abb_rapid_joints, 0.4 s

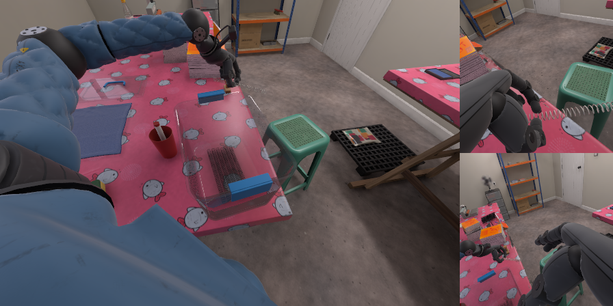R joints 116 30 -44 118 -95 89 -76, 430 -11 478, -3 73 -68, 100 6 2, 96, tips 17 -13 122, 29 106 124, 6 107 125, -18 107 121. L joints 111 64 -96 95 80 -58 63, 649 347 163, 2 -39 -92, -93 -34 12, 1, tips 17 -31 108, 25 -54 110, 6 -45 64, -14 -43 57. Torso joints 216. Camera 180 44 469, 51 36 -78, 57 -82 0
T_ROB_R: MoveAbsJ [115.6,30.0,-43.8,118.0,-94.9,89.2,-75.7], vmax, fine, tool0;
T_ROB_R: g_MoveTo 96.0;
T_ROB_R: Set_thumb [16.8,-12.7,121.9];
T_ROB_R: Set_index [29.1,105.9,123.5];
T_ROB_R: Set_middle [5.6,107.0,124.6];
T_ROB_R: Set_ring [-18.0,106.8,121.1];
T_ROB_L: MoveAbsJ [111.0,64.0,-95.8,94.7,80.3,-57.9,63.0], vmax, fine, tool0;
T_ROB_L: g_MoveTo 1.5;
T_ROB_L: Set_thumb [16.6,-31.3,107.8];
T_ROB_L: Set_index [24.5,-54.0,109.7];
T_ROB_L: Set_middle [5.6,-44.6,64.0];
T_ROB_L: Set_ring [-13.5,-42.7,56.8];
Set_torso [215.7];

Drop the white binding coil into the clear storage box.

T_ROB_L: MoveAbsJ [117.6,65.3,-92.9,102.5,92.4,-69.8,53.7], vmax, fine, tool0;
T_ROB_L: g_MoveTo 0.0;
T_ROB_L: Set_thumb [18.2,-39.8,103.9];
T_ROB_L: Set_index [23.6,-46.5,105.1];
T_ROB_L: Set_middle [5.6,-44.6,63.7];
T_ROB_L: Set_ring [-13.5,-42.7,57.2];
